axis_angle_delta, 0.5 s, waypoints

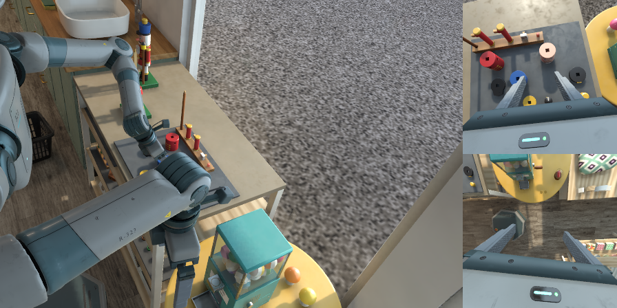R 408 -497 482, 0 0 -100, 0 -100 0, 128. L 563 162 115, 49 11 -87, 21 -98 -1, 78. Base. Camera 284 -872 1168, 35 66 -67, 93 -33 16

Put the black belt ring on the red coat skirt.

right position: 0.0 0.0 0.0; rotation: 0.26 -0.93 -0.26 0.1
left position: 3.4 -11.2 -4.1; rotation: -0.41 -0.72 -0.56 0.2
base: 0.0 0.0 0.0
